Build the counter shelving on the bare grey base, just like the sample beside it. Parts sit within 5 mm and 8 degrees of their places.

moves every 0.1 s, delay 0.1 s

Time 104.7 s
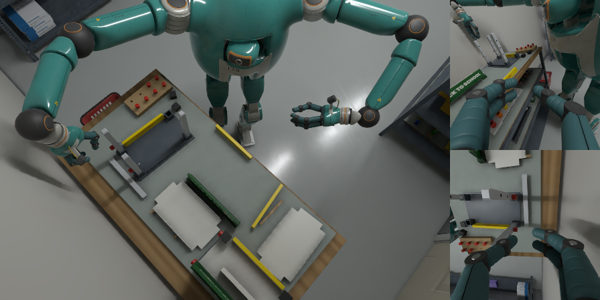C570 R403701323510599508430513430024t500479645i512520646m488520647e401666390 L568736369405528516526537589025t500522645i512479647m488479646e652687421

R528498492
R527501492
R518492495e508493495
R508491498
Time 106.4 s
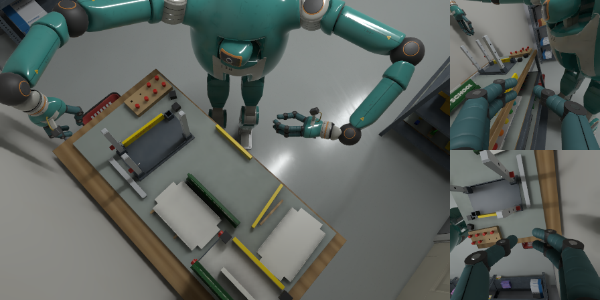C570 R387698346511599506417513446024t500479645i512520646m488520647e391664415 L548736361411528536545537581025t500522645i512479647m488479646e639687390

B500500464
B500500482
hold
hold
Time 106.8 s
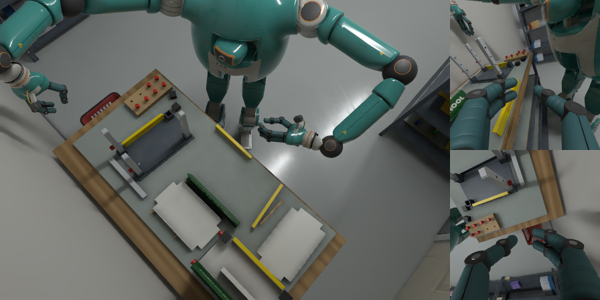C570 R377698358512599505412513454024t500479645i512520646m488520647e389664424 L539736359415528544552537577025t500522645i512479647m488479646e635687382

hold
hold
hold
R504503503502505500500
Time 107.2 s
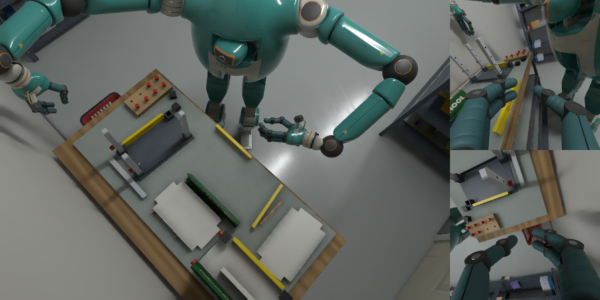C570 R378698358512599505412513453024t500479645i512520646m488520647e389664423 L540736359414528544552537577025t500522645i512479647m488479646e635687383

R508506507505511500500
R509508509509519499500
R510509509513526499500
R511510509515531499500e503500494
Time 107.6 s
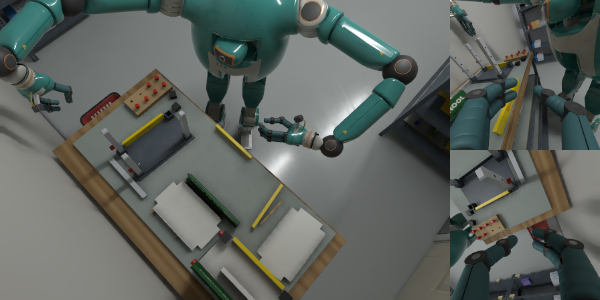C570 R381700361514598512405517474024t500479645i512520646m488520647e389665423 L540736359414528544552537577025t500522645i512479647m488479646e635687383

R512511509515533499500e503496496
R512510511515533499500e502495498
R511509511515533498500e501498500
R511511511516533498500e499502501
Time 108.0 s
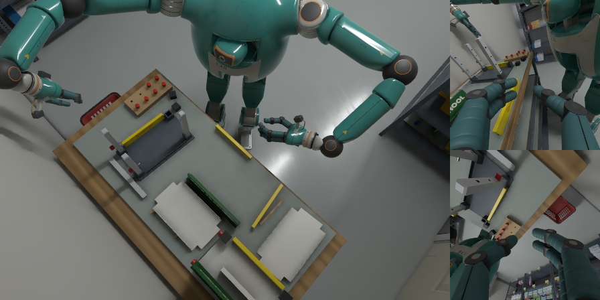C570 R386705366525594525405519526024t500479645i512520646m488520647e390664422 L540736359414528544552537577025t500522645i512479647m488479646e635687383

R511512511516533499500e496504502
R511512511516533499500e494506507
R511510511515533499500e493505512
R511512511516533499500e493505514
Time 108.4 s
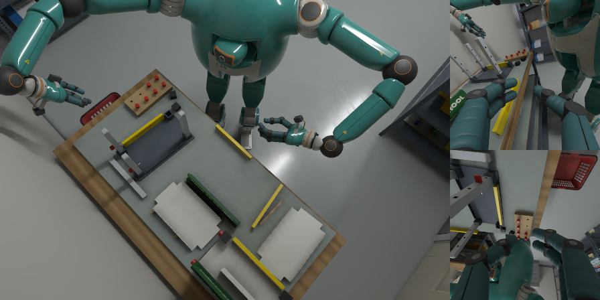C570 R392709370542586530430509571024t500479645i512520646m488520647e388666425 L540736359414528544552537577025t500522645i512479647m488479646e635687383

R511511511516533499500e492504516
R512512511516533499500e491504519
R512512512516533499500e491502523
R511512512517532499500e493500523
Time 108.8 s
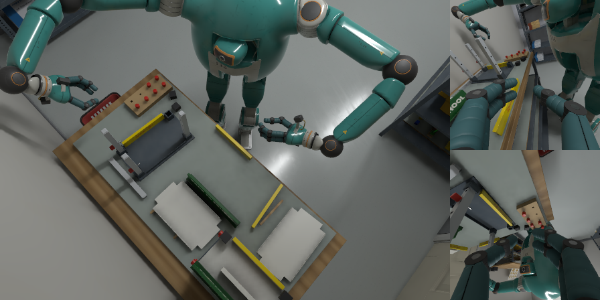C570 R397714375557578525473490596024t500479645i512520646m488520647e384667434 L540736359414528544552537577025t500522645i512479647m488479646e635687383

R511511511519530500500
R512511510524526501500
R512513509528523501500
R512512509530521501500
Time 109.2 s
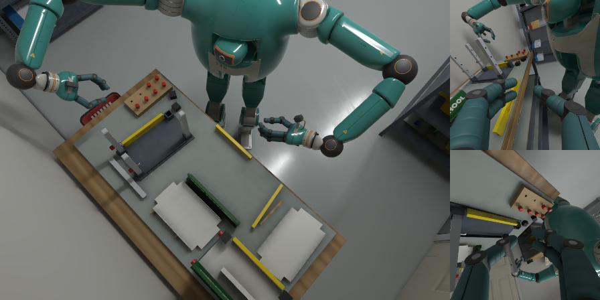C570 R402719380567571523514459590024t500479645i512520646m488520647e383668438 L540736359414528544552537577025t500522645i512479647m488479646e635687383

R512512510530520500500
R511513510530520500500
R511513509530520501500
R511513509530520501500
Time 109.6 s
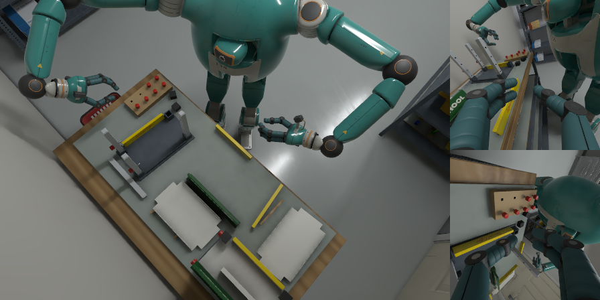C570 R408725384575559530536425555024t500479645i512520646m488520647e383670436 L540736359414528544552537577025t500522645i512479647m488479646e635687383

R512513509530520501500
R512513510531521500500e499503500
R511513510530521500500
R511514509530520501500
